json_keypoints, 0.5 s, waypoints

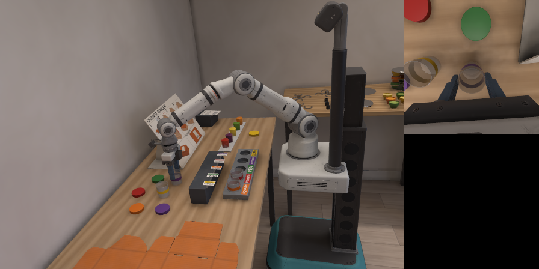R 600 374 51, 1 0 -100, 3 -100 0, 52. Base. Camera 47 1439 730, 32 -86 -39, -95 -29 -13
{"arm": {"points": [599.1, 374.5, 170.7, 599.0, 410.7, 50.7, 601.0, 338.2, 50.7]}, "base": [0.0, 0.0, 0.000]}

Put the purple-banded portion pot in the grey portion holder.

{"arm": {"points": [592.8, 369.5, 240.6, 591.7, 404.1, 120.5, 592.9, 334.4, 120.6]}, "base": [0.1, 0.0, 0.000]}
